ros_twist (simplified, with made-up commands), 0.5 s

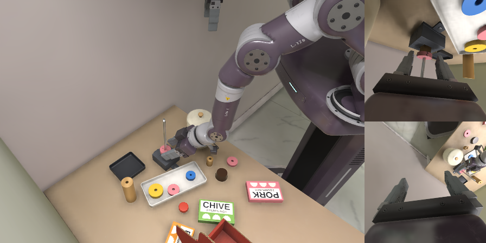R 333 -246 406, 0 0 -100, 0 100 0, 94. L 487 34 73, 66 -24 -71, 35 94 1, 56. Base. Camera 488 588 783, -5 -69 -72, -100 6 1

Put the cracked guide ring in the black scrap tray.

right_twist: {linear: {x: 0.000, y: 0.000, z: 0.000}, angular: {x: 0.00, y: 0.00, z: 0.00}}
right_gripper: {position: 0.094}
left_twist: {linear: {x: 0.031, y: -0.010, z: 0.001}, angular: {x: 0.00, y: 0.00, z: 0.00}}
left_gripper: {position: 0.056}
cmd_vel: {linear: {x: 0.000, y: 0.000}, angular: {z: 0.000}}
